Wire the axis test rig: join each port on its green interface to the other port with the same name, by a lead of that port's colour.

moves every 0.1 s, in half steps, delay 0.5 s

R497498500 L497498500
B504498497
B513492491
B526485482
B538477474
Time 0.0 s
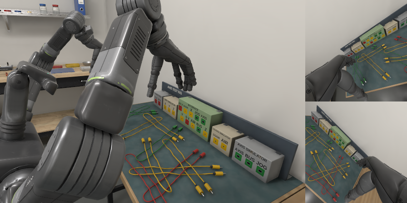C521 R513539380500600500578500563096t515488623i521606624m504606625r487607622l472604602e479543308 L447546473500600500422500437096t515512623i521394624m504394625r487393622l472396602e369543482

B547472468
B552468465
B553468463
B551469464
B543474470
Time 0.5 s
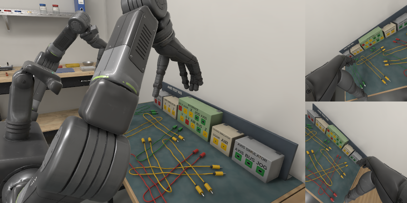C521 R519538376500600500580500560096t515488623i521606624m504606625r487607622l472604602e483543307 L456545472501600500420500440096t515512623i521394624m504394625r487393622l472396602e377543483

B534480477
B521487485
hold
hold
hold
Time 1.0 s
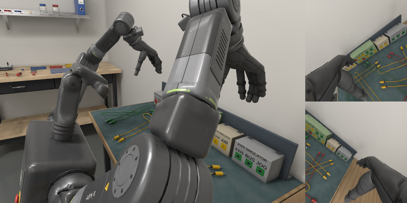C521 R553540362499600500587501550096t515488623i521606624m504606625r487607622l472604602e505543298 L502546464499600500413499450096t515512623i521394624m504394625r487393622l472396602e421543486

R499498502
hold
hold
hold
hold
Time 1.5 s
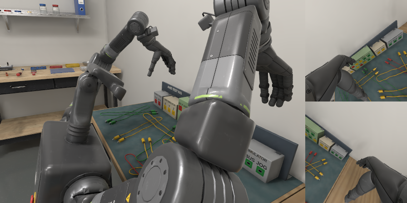C521 R559539356500600500588500547096t515488623i521606624m504606625r487607622l472604602e512543293 L512545461500600500412500453096t515512623i521394624m504394625r487393622l472396602e437543485

hold
hold
hold
hold
Li499500500m500508500r500503501
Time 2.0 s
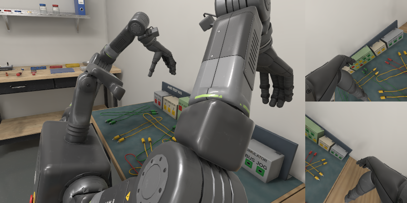C521 R560539356499600500588500547096t515488623i521606624m504606625r487607622l472604602e513543293 L513546461500600500412499453096t515512623i521394624m504394625r487393622l472396602e438543485

Li497500500m500530494r500525500l501510505
Li495500500m501553474r501555484l504540505
Li495500500m502550454r502558458l507562483
Lm502529458r502537446l506551456
Lm501509476r501512463l503523457
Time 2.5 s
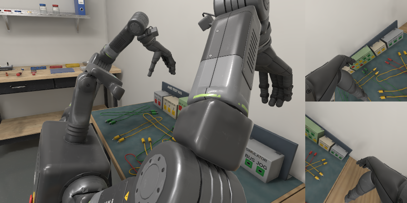C521 R560539356500600500588500547096t515488623i521606624m504606625r487607622l472604602e512543293 L513546461500600500412500453096t515512623i521394624m504394625r487393622l472396602e438543485

Lr501501485l500502474
Lm500500498l500500494
Lm500500499r500500499l501500498
Lr500500499l501500498
Li500502501
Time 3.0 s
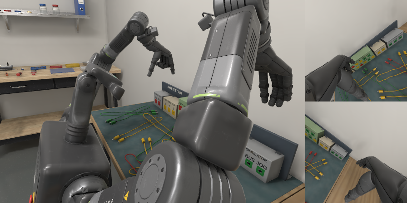C521 R560539356500600500588500547096t515488623i521606624m504606625r487607622l472604602e512543293 L513546461500600500412500453072t515512623i515395624m506456579r489460574l479462576e438543485

R496512499t500506501i500494501m500494500r500494500l500496502 L499512502498500499500t500494502i500512502l500499498
R494536495t500511501i500489501m500488500r500488500l500491504 L502534507t500489501i500517499
R496562489511504506500t500511501i500488501m500488500r500488500 L510566513495498496500t500489501i500514497
R498578483530512513500t500512500i500488500m500488500r500488500 L517592518491496495500t500490499i500510489
R497584480549518522500t500512500i500489500m500488500r500488500l501495503 L520612523486494492500t500491495i501510484e482562557
R496580479557522524500t500512500i500489500m500488500r500488500l501490503 L520622526483494489500t500489489i501510487e477568556
R493568482551518522500t500512500i500489500m500488500r500488500l500485503 L519624525481494488500t500488483i501510493e474572553
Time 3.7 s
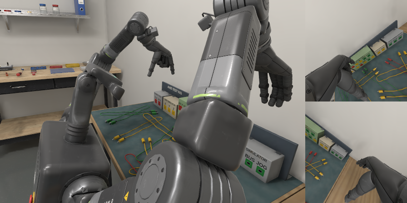C521 R560539356500600500588500547096t515488623i521605624m504606625r487606622l472604602e512543293 L513546461500600500412500453071t515512623i515396624m506456575r490460566l479462560e438544485

R494556488539514515500t500511500i500489500m500488500r500488500l500485501 L519630527480492490500t500490487i501510499e477578550
R495536494523508510500t500510500i500488500m500488500r500488500l500488500 L521630529481492488500t501489493i501505500e477576543
Rt500509500i500494500m500493500r500495500l500489500 L521630529481492488500t501490498i500505500e472576539
Rt500508500i500494500m500495500r500495500l500496500 L519626527481494488500t501496499e473570532
Rt500503500m500497500r500497500l500496500 L519622525483494489500i500502500
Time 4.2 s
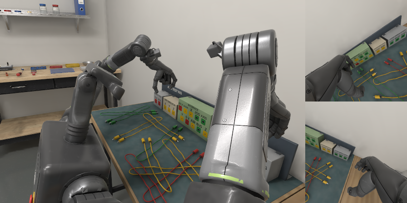C521 R559558354490596527593500537060t515509624i521584626m504584625r488584622l473591608e514561276 L517569465505600491413500450038t516492620i516422609m506456575r490460566l479461559e434556497

R497498500i500498500m500499500r500497500 L517610521487496490500t500500499
Rt501507498i500494499m500497499 L517596518490496493500t500497500
Rt500502500i500499500m500499500 L512572514494496495500t500498500
R497498500501500498500t500505499i500497499m500498500 L509556512495498496500t500497499i501504498m500500499r500500499
Rt499498501i500502500m500500501 L505534506t500498500i500501500m500499500r500499500
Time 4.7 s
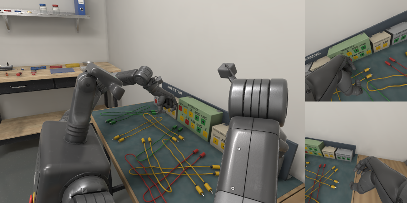C521 R558566353485588546595500531032t515523625i521570626m504570625r488571622l472572609e514574269 L523597470514597478416500445018t517477607i517432608m506457574r490460566l479461559e428574507

Lt500497500i500503499m500500499r500500499
Rm500501500 L499500502t501500501i500498501m500500501r500500501
Rt500499500
Lt500501500
hold
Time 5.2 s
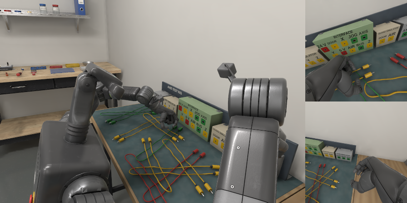C521 R558566353485588545595501531022t515529624i521565625m504567625r488568622l472569609e514574269 L527621474521593470418499443015t517475606i517433608m506457574r490460566l479461559e426586511

hold
hold
hold
R497496498 L497496500
hold
hold
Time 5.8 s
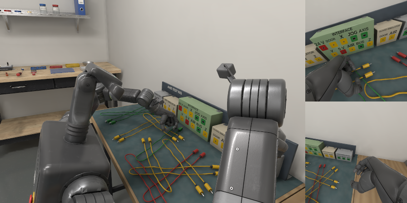C521 R558566353485588546595500531025t515527624i521566625m504567625r488568622l472569609e514574268 L528624475521593469418499443014t517473606i518433608m506456575r490460567l479461559e426587511

R497496500
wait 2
L507506480500500497500
L518514463498500496500e528496496
L524530453e539498495
L522538459497500498500
L514542473
L505534486
L500518497
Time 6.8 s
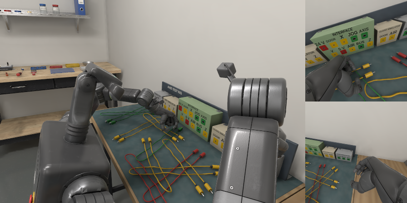C521 R558565353485588546595500531025t515527624i521566625m504567625r488568622l472569609e514574268 L528625474522593469418500443014t517473606i518433608m506456575r490460567l479461559e426587511

R497498500 L496518499t500497500i499502500
L497516500498500503500t501495500i500504500
Li500504501
Lt500497500i500503501
Li500503501
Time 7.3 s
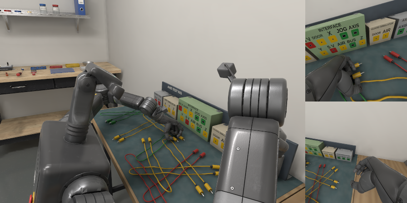C521 R558565353485588546595500531025t515527624i521566625m504567625r488568622l472569609e514574268 L533632466524592468418501443014t517473606i518433607m506456575r490460567l479461559e433588510

Lt500499500i500503501
Lt500498500
Lt500497500i500502502
Lt500496500
Lt500497498i499500501m500500499r500500499
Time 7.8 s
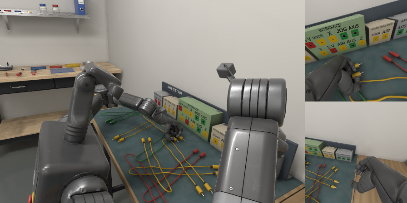C521 R558566353485588546595500531025t515527624i521566625m504567625r488568622l472569609e514574268 L533632466526591468418503443007t518469606i519438606m506456575r490460567l479461559e433589510

Lm500500497r500500497l500500499
Ll500500498
Li500500501m500500497
hold
hold
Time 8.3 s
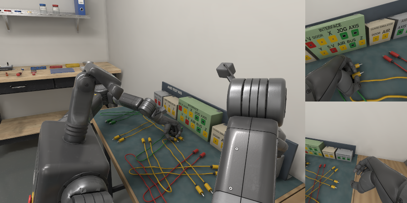C521 R558565353485588546595500531025t515527624i521566625m504567625r488568622l472569609e514574268 L533632466525591468418503443002t518467607i519443606m506456575r490460567l479461559e433589510

Lr500499499l500500499
hold
hold
hold
L500492497
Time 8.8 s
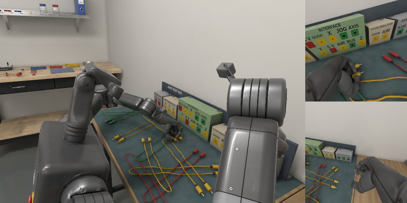C521 R558565352485588546595500531025t515527624i521566625m504567625r488568622l472569609e514574268 L533632466525591468418502443002t518466606i519443605m506456571r490460564l479461557e433589510

L506476489
L523476470502502504500t500497498i500502501
L535492454505502504500t500497499i500503500m500500499r500500499e566474477
L529518459505500504500t500497499i500503499l501499499e556490483
L513532480t500504502i499494501m500500502r500500502l500500502e528506494
L501528496t500507502i499491501l500500502
L496514502i499493502
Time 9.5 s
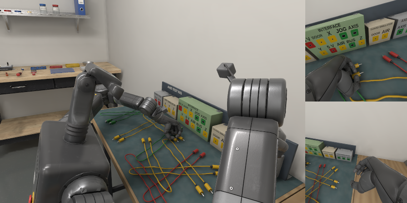C521 R558566353485588546595500531025t515527624i521566625m504567625r488568622l472569609e514574268 L533631465524591467418501443000t518465605i519443606m506456571r490459563l478461557e434588510

L496512502m500500503r500500502l500500502
Li500498501m500500503r499501502
L499514502m500500503r499501502l501500501
L497516500t500498500i500503500m500499501r500500501
L497516500t500495500i500505500
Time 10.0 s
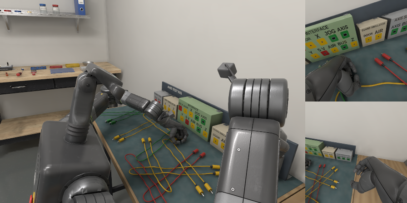C521 R558565352485588546595500531025t515527624i521566625m504567625r488568622l472569609e514574268 L539633458522593470418501443003t518466606i518440607m506457571r490459564l478461558e444586507

Li500505500
Li501505500
Li501505500
Lt500499500i501505500
Lt500498500i500505499
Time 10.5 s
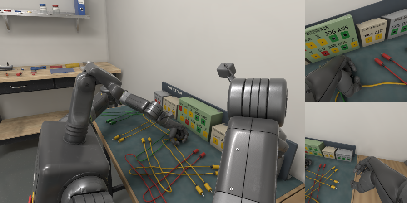C521 R558565352485588546595500531025t515527624i521566625m504567625r488568622l472569609e514574268 L539633458523593471418503443007t518469606i518437608m506457575r490460566l479461560e444587507

Lt500497500i500504499
Lt500497500
Lt500496500
Lt500496500i500501500
Lt500500499
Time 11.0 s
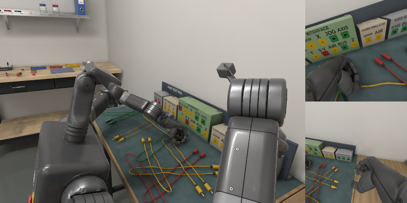C521 R558565352485588546595500531025t515527624i521566625m504567625r488568622l472569609e514574268 L539633458523593471418503443000t518464606i519444608m506456575r490460566l479461560e444587507

Lt500498498i500503498m500500498r500500498l500500499
Lm500500497r500500497l500500497
L497510500498500503500t500499499i500501499r500500498l500500498
L497502500500500500500t500505500i499494500m501500500l501500500
L496488502t500511501i498487501m500500502r500500502l500500502
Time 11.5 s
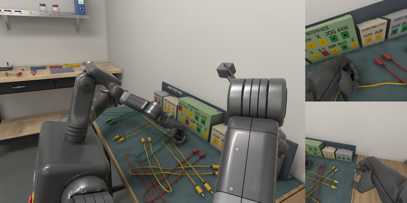C521 R558565352485588546595500531025t515527624i521566625m504567625r488568622l472569609e514574268 L539633458523593471418503443000t518460607i519448608m506456575r490460566l479461560e444587507

L495472504t500512502i498486501
L485456519i499490500m500500502
L468452538t500504500m500500501
L456460557t500501499e432490516
L452474562
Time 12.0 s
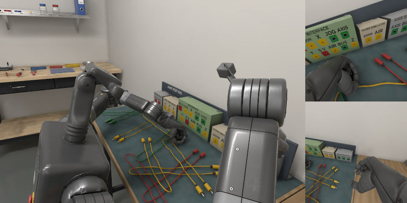C521 R558566352485588546595500531025t515527624i521566625m504567625r488568622l472569609e514574268 L539633458524593472418503443000t517461606i519447607m506456572r490460564l479461558e445587507

L459484557
L466488544
L478492529
hold
L496500505
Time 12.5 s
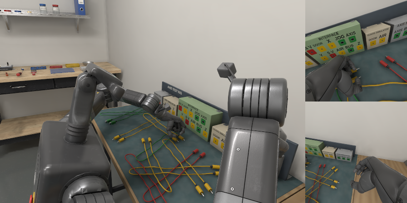C521 R558565352485588546595500531025t515527624i521566625m504567625r488568622l472569609e514574268 L535625464524593471418503443014t517473607i517433608m506457574r490460566l479461559e436584508

L499500502
hold
hold
hold
hold
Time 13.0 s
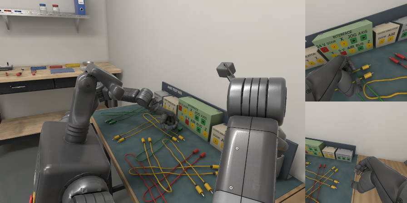C521 R558565353485588546595500531025t515527624i521566625m504567625r488568622l472569609e514574269 L528623474524593471418503443014t517473607i517433608m506457574r490460566l479461559e426586511

L500478500
L502462504500502500500
L515474517499504502500
L529504528498504503500
L531526529498504503500
L523528523
L511516511
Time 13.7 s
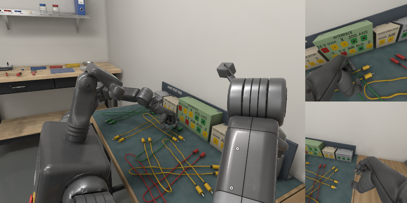C521 R558565353485588546595500531025t515527624i521566625m504567625r488568622l472569609e514574269 L528621474523593471418503443014t517473607i517433608m506457574r490460566l478461559e426586510

hold
L498498499
hold
hold
hold
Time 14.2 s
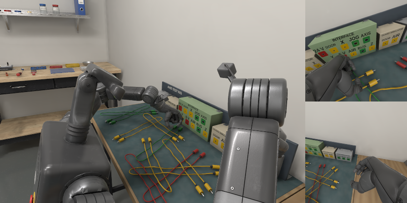C521 R558566353485588546595500531025t515527624i521566625m504567625r488568622l472569609e514574269 L534623480521593469416500445014t517473607i517433608m506457574r490460566l479461559e429586510

hold
L511504483498500499500e519492495
L523514467e533494493
L531524456e545498491
L529532459499498502500e549502489
L520532470
L511526483
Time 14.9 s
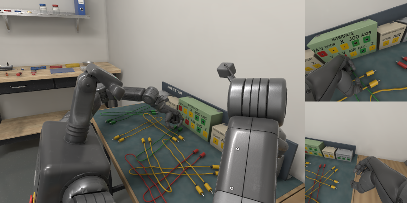C521 R558565353485588546595500531025t515527624i521566625m504567625r488568622l472569609e514574269 L534623480521593469416501445014t517473607i517433608m506457574r490460566l479461559e430587510

L507520498
L511514506
L516512512
L514514511
L510514507
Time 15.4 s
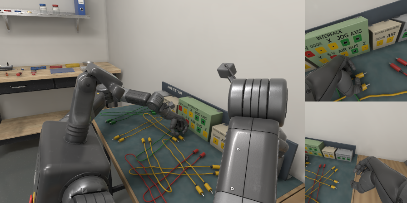C521 R558566353485588546595500531025t515527624i521566625m504567625r488568622l472569609e514574268 L541629471521593468417500445014t517473607i517433608m506457574r490460566l479461559e439586508

L503516502t499497500i500503500
Lt499495500i500505500
hold
Li500505500
Lt499500501i501505500
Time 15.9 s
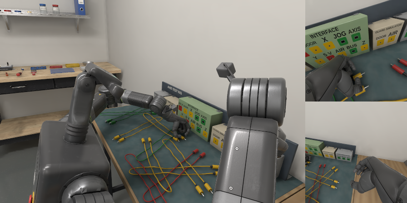C521 R558565353485588546595500531025t515527624i521566625m504567625r488568622l472569609e514574268 L544632472521592468417500445013t518473606i517433608m506457574r490460566l479461559e441588508

Li501505500
Lt500500499i500502499
Lt501493496i501506496m500500497r500499498l500500498
Lt501487493i502511493r500500497
Lt501486493i502512493m500500497l501500497
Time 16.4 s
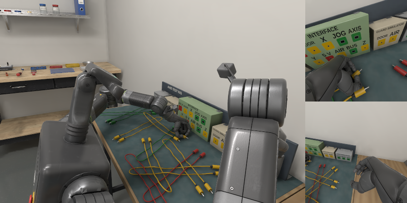C521 R558566353485588546595500531025t515527624i521566625m504567625r488568622l472569609e514574268 L545634473520593468417499445005t518467606i518437608m506457574r490460566l479461559e442588508

Lt502486493i503514493m500500497r500500497
Lm500500497r500500497l501499498
Lt502487494m500500497r500500497l501499498
Lm500500497r500500497l500500498
Lm500500497l500500498
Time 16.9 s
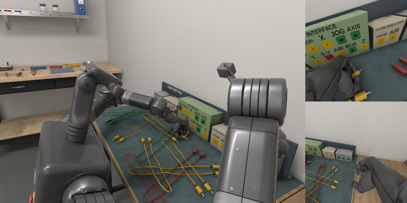C521 R558565353485588546595500531025t515527624i521566625m504567625r488568622l472569609e514574268 L545634472521593468417500445003t518467605i518441607m506456572r490459564l478460558e442589508

Lm500500497r500499497l500500498
L497486500
L497466500m500499498l500499498
L497444500500486500500m500499498r499499499
L498434496500458500500e521452483
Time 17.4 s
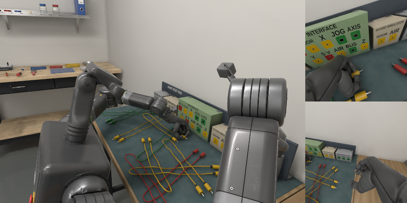C521 R558565353485588546595500531025t515527624i521566625m504567625r488568622l472569609e514574268 L545634472521593468417500445001t518465605i518441608m506456568r490460560l479460555e442589508

L497434488500436500500
L500444480502426501500i503514491r500498499
L504458472502424501500
L510476465502424501500
L511492460502424501500e598464429
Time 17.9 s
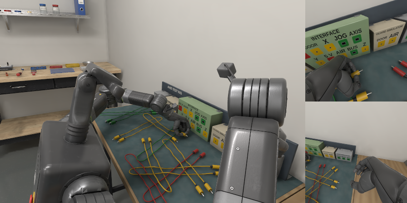C521 R558565353485588546595500531025t515527624i521566625m504567625r488568622l472569609e514574268 L545629473521593469418500442002t517465605i518441608m506455563r490459557l478459551e442587507

L513504457500422500500e602474420
L518512461500422500500e600488413
L524522466499424502500e595490406
L534526478500426503500e588498399
L546526493502428501500e584516398
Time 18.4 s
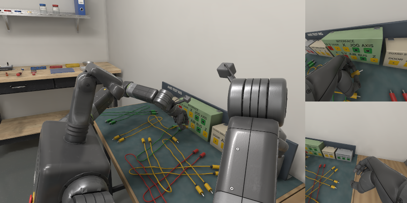C521 R558565353485588546595500531025t515527624i521566625m504567625r488568622l472569609e514574268 L546617468535593486463499407002t517465605i519441608m506455563r490457556l478459551e455575498

L548528507500444500500e568532419
L543524516500470500500
L531514519
hold
Lt504488494l500499500
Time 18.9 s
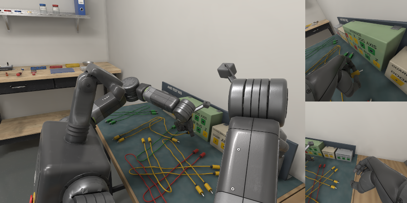C521 R558566353485588546595500531025t515527624i521566625m504567625r488568622l472569609e514574269 L552621460535593509526499404002t517465605i519441608m506455563r490457556l478459551e478570477

hold
hold
hold
hold
hold
